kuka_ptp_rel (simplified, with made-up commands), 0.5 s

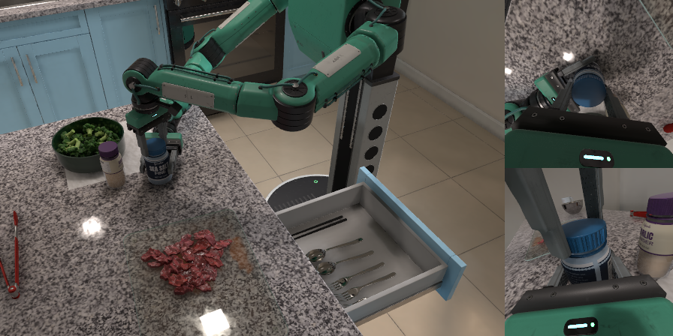R joints 55 6 -70 63 -64 11 -65, 742 191 186, 46 87 -15, 88 -47 0, 66. L joints 82 25 -78 67 80 -96 -22, 733 173 250, 0 1 -100, 90 44 0, 58. Torso joints 692. Camera 914 1174 994, -33 -69 -64, -90 43 0

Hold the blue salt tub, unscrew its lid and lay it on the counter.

R: PTP_REL {A1 -0.11, A2 -0.11, A3 0.20, A4 -0.17, A5 0.03, A6 0.14, A7 -0.24}
R: GRIP(59.7)
L: PTP_REL {A1 -1.66, A2 -0.32, A3 3.27, A4 0.09, A5 -2.48, A6 -1.45, A7 56.57}
L: GRIP(50.9)
